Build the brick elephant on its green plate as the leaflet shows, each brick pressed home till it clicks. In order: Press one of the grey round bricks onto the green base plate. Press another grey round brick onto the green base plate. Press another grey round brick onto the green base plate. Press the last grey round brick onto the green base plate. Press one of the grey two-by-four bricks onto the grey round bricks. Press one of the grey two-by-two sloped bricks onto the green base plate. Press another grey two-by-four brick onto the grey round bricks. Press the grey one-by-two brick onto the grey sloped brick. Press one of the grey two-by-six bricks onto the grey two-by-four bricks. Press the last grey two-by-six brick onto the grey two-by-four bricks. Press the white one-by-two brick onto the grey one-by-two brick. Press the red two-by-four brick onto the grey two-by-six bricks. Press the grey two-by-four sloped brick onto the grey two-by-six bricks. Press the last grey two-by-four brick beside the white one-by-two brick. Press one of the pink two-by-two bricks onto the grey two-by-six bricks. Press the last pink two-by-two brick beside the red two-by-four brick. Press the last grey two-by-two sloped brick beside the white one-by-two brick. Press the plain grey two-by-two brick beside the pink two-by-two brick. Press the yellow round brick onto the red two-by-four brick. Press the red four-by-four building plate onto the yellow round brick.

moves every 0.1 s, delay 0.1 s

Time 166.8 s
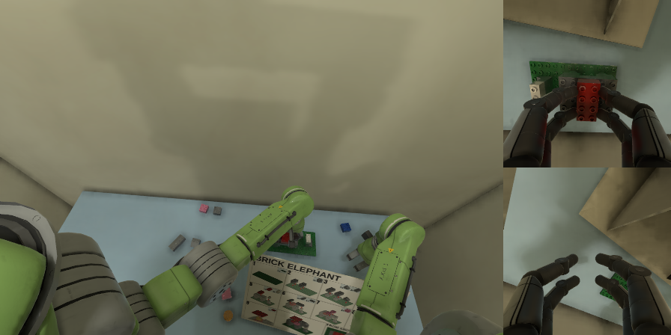C554 R593700302500600500409500458024t518480646i518520646m482520646r482481646e552635236 L534710327500600500400500507025t518522646i518481646m482479646r482520646e480628276

hold
L498503499
L498506499
L497509498i501537480m501538480r501463481
L496513497
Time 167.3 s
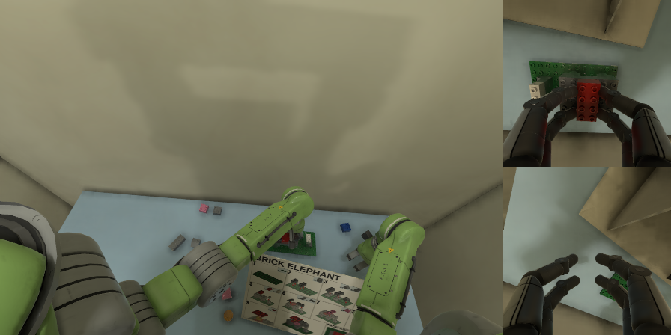C554 R593700302500600500409500458024t518480646i518520646m482520646r482481646e552635237 L535711327500600500400500507025t518522646i518481646m482480646r482520646e480628277

L495517496
L495519496
hold
hold
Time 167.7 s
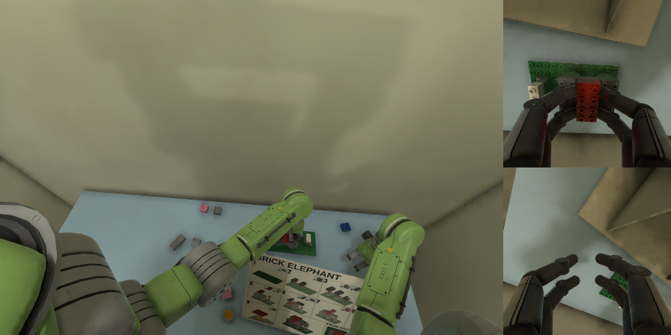C554 R594700302500600500409500458024t518480646i518520646m482520646r482481646e553635237 L535712328501600501400501507025t518521646i518481645m482480646r482520646e480629277

L496512497
L497506498
L498503498
L498500499
